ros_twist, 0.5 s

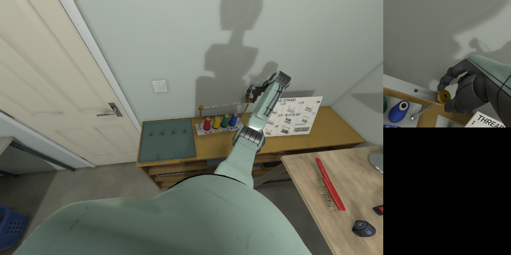R 869 -64 283, 2 3 -100, 94 35 3, 2, tips 3 42 149, 38 72 150, 8 54 84, -13 51 74. Base. Head 24 54. Camera 97 30 865, 54 24 -81, 41 -91 0

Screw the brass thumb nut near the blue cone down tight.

twist: {linear: {x: 0.000, y: 0.000, z: -0.001}, angular: {x: 0.00, y: 0.00, z: 0.00}}
gripper: {position: 0.000}
thumb: {thumb_x: 0.016, thumb_y: -0.006, thumb_z: -0.004}
index: {index_x: -0.017, index_y: 0.008, index_z: -0.001}
middle: {middle_x: 0.000, middle_y: 0.000, middle_z: 0.000}
ring: {ring_x: 0.000, ring_y: 0.000, ring_z: 0.000}
cmd_vel: {linear: {x: 0.000, y: 0.000}, angular: {z: 0.000}}
head: {pan: 0.00, tilt: 0.00}
